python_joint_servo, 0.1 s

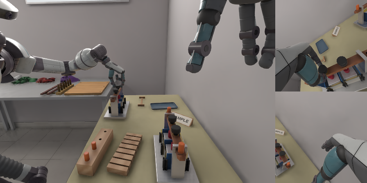R joints 23 110 19 91 106 -64 8, 679 -611 431, 0 0 -100, 100 0 0, 119, tips 21 -14 152, 30 130 154, 6 130 155. L joints 90 55 -52 124 58 -82 40, 677 178 175, 0 2 -100, -94 33 1, 14, tips 22 -34 153, 23 -82 154, 9 -54 81. Torso joints 404. Base. Camera 446 -784 461, 35 88 -32, 93 -37 -2
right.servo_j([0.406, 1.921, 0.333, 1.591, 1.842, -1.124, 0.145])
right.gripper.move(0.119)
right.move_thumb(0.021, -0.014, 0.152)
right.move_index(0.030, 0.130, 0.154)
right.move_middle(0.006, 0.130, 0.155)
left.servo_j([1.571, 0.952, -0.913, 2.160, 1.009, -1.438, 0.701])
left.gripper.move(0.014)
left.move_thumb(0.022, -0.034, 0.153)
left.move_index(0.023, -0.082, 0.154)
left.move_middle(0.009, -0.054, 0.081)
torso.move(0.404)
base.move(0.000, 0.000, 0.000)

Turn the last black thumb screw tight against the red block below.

right.servo_j([0.406, 1.922, 0.333, 1.590, 1.842, -1.124, 0.145])
left.servo_j([1.619, 1.006, -0.964, 2.068, 1.299, -1.228, 0.228])
left.gripper.move(0.000)
left.move_thumb(0.022, -0.047, 0.150)
left.move_index(0.024, -0.071, 0.152)
left.move_middle(0.009, -0.055, 0.079)
